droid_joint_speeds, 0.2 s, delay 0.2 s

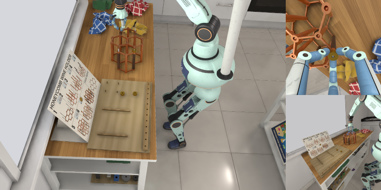R joints 34 33 90 6 50 38, 436 -307 169, 0 1 -100, 24 -97 -1, 19, tips 0 -18 146, 15 7 146, -16 9 146. Torso joints 268. Base. Camera 570 1184 1189, -14 -65 -75, -99 15 6

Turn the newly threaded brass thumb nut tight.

[-0.02, -0.01, 0.02, -0.04, -0.04, 2.02, 0.97, 0.000, 0.000, 0.000, 0.000, 0.000, 0.000, 0.000, 0.000, 0.000, 0.000, 0.000, 0.000, 0.00]
